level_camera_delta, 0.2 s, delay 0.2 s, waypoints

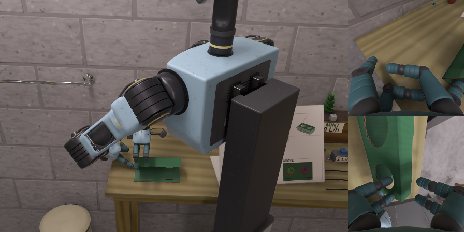R -88 840 1048, 1 97 -25, 2 -25 -97, 40, tips 19 -31 115, 19 25 110, -19 24 109, -19 -31 115. L -164 902 1193, 55 53 64, 70 11 -70, 25, tips 19 -25 104, 19 -66 131, -19 22 85, -19 99 107. Base. Camera 927, 2 52 85, 100 -4 0

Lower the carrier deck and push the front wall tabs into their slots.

R500534505521500500488t500507496i500495497m500495498r500509496 L501508501509501506499t500500500m500500500r500485514 B500500500
